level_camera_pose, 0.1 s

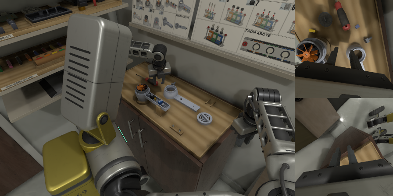R 295 552 348, 0 100 0, -96 0 -28, 22. L 15 570 765, -4 97 24, 99 0 14, 36. Base. Camera 683, -6 67 74, 100 9 0
R574638337500600500404500472022 L504643441496597524599500514036 B500500500

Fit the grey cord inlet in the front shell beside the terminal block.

L504646454502597522600500493036
